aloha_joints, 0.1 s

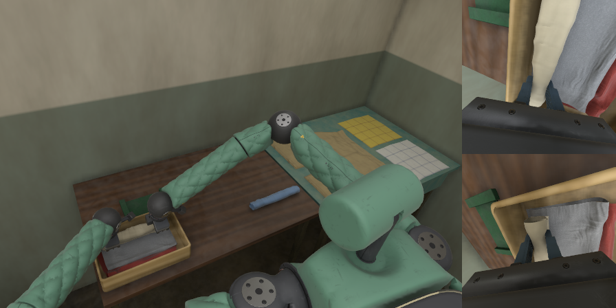R joints 107 -16 -115 90 -97 63 11, 630 400 47, 38 6 -93, -91 -14 -38, 25. L joints 83 92 -94 124 68 -65 -45, 603 575 48, 36 6 -93, -92 -13 -37, 26. Torso joints 591. Camera -224 486 1073, 72 -32 -62, -35 -93 7
[1.440, 1.613, -1.639, 2.164, 1.180, -1.127, -0.781, 0.23, 1.864, -0.271, -2.008, 1.571, -1.698, 1.102, 0.187, 0.23, 0.591]

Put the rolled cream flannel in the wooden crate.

[1.433, 1.610, -1.639, 2.160, 1.207, -1.150, -0.793, 0.15, 1.841, -0.262, -1.995, 1.562, -1.653, 1.108, 0.148, 0.14, 0.591]
